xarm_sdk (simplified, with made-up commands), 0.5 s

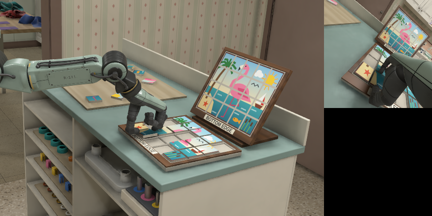R 534 57 22, 0 0 -100, 92 40 0, 27, tips 22 25 130, 22 87 131, 8 54 77, -14 52 68. Base. Camera 377 -1286 611, 14 93 -35, 99 -12 7
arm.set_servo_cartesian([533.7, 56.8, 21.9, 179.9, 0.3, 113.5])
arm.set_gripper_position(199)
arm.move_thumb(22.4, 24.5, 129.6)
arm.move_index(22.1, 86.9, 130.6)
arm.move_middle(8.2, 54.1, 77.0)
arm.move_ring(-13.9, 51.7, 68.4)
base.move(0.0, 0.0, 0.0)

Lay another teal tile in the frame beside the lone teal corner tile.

arm.set_servo_cartesian([533.5, 56.7, 19.8, 180.0, 0.2, 113.5])
arm.set_gripper_position(206)
arm.move_thumb(22.4, 23.5, 129.6)
arm.move_index(22.1, 88.0, 130.5)
arm.move_middle(8.2, 54.1, 75.9)
arm.move_ring(-13.9, 51.7, 67.4)
base.move(0.1, 0.0, 0.0)
